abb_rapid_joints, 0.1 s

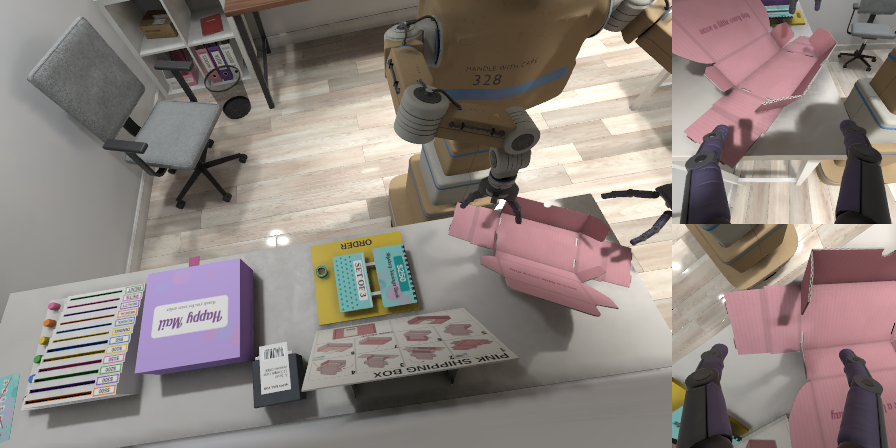R joints 105 12 -106 99 -70 6 122, 398 -95 908, 9 9 -99, 57 81 13, 126, tips 0 -75 146, 0 74 146. L joints 73 37 -90 37 -70 58 92, 462 263 862, 2 -85 -52, -100 -2 0, 126, tips 0 75 146, 0 -73 147. Torso joints 483. Base. Camera 789 -487 1767, -45 -5 -89, 13 98 -12
T_ROB_R: MoveAbsJ [104.8,11.9,-105.7,98.8,-69.5,6.0,122.3], vmax, fine, tool0;
T_ROB_R: g_MoveTo 126.1;
T_ROB_R: Set_thumb [0.0,-74.6,146.2];
T_ROB_R: Set_index [0.0,74.1,146.3];
T_ROB_L: MoveAbsJ [73.5,37.0,-89.9,36.8,-70.0,58.3,92.0], vmax, fine, tool0;
T_ROB_L: g_MoveTo 126.1;
T_ROB_L: Set_thumb [0.0,74.6,146.3];
T_ROB_L: Set_index [0.0,-73.4,146.6];
Set_torso [483.3];
Set_base [0.0,0.0,0.0];

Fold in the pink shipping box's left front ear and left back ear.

T_ROB_R: MoveAbsJ [105.7,-4.0,-111.3,85.9,-69.8,7.1,120.0], vmax, fine, tool0;
T_ROB_R: g_MoveTo 125.8;
T_ROB_R: Set_thumb [0.0,-73.9,146.0];
T_ROB_R: Set_index [0.0,74.4,146.2];
T_ROB_L: MoveAbsJ [73.5,36.9,-89.8,36.7,-70.2,58.2,92.0], vmax, fine, tool0;
T_ROB_L: Set_thumb [0.0,74.9,145.8];
T_ROB_L: Set_index [0.0,-73.8,146.4];
Set_base [0.0,0.1,0.0];
